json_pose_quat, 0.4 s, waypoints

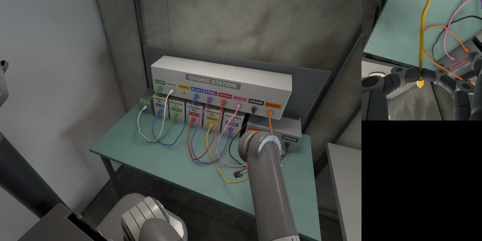R 434 -275 1055, 51 -19 -84, 66 70 25, 0, tips 0 -14 158, 30 94 176, 0 6 161, -30 95 176. Base. Camera -73 -213 1648, 65 40 -65, 50 -86 -2
{"arm": {"position": [0.434, -0.275, 1.055], "rotation": [0.285, 0.384, 0.878, 0.017], "gripper": 0.000, "thumb": [0.000, -0.014, 0.158], "index": [0.030, 0.094, 0.176], "middle": [0.000, 0.006, 0.161], "ring": [-0.030, 0.095, 0.176]}, "base": [0.000, 0.000, 0.000]}

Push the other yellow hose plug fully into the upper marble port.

{"arm": {"position": [0.446, -0.175, 1.095], "rotation": [0.300, 0.320, 0.897, 0.051], "thumb": [0.000, 0.007, 0.143], "middle": [0.000, -0.026, 0.134]}, "base": [0.001, 0.000, -0.001]}
